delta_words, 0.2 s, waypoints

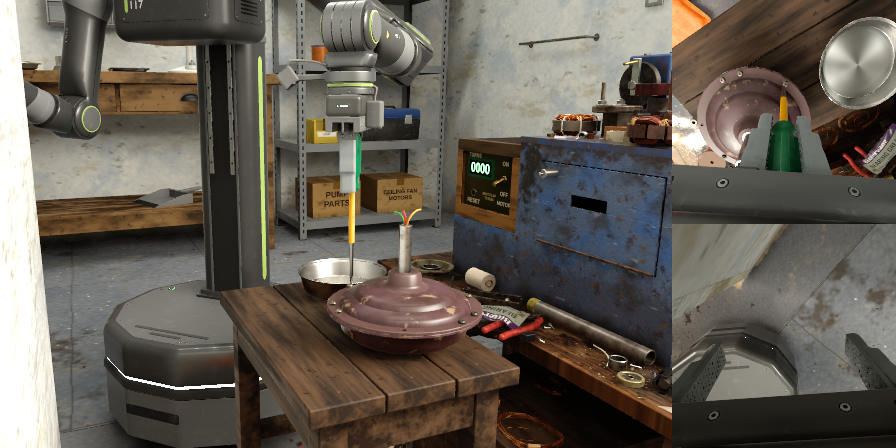R -678 154 1128, 0 100 0, -93 0 37, 110. L 20 119 841, 0 100 0, 19 0 98, 20. Camera 778, 0 21 98, 100 0 0

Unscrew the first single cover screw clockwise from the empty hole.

R right 0 tipaway 0 L right 1 away 1 cw 29 close 20
